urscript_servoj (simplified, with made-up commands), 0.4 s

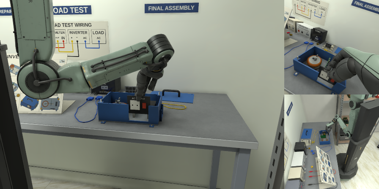R joints 0 -10 118 47 -100 -50, 358 167 121, -23 22 -95, 39 91 11, 0, tips 19 47 149, 30 65 149, 8 63 150, -14 52 68. Torso joints 744. Base. Camera 170 -611 381, 24 92 -30, 97 -25 0
servoj([0.0067, -0.1789, 2.0608, 0.8250, -1.7430, -0.8797])
rq_move(255)
set_thumb([0.019, 0.047, 0.149])
set_index([0.030, 0.065, 0.149])
set_middle([0.008, 0.063, 0.150])
set_ring([-0.014, 0.052, 0.068])
set_torso([0.744])
set_base([0.000, 0.000, 0.0000])

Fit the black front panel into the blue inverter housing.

servoj([0.0067, -0.1841, 2.0341, 0.8212, -1.7212, -0.9038])
set_thumb([0.019, 0.066, 0.142])
set_index([0.028, 0.057, 0.146])
set_middle([0.007, 0.053, 0.145])
set_base([0.000, 0.000, -0.0001])
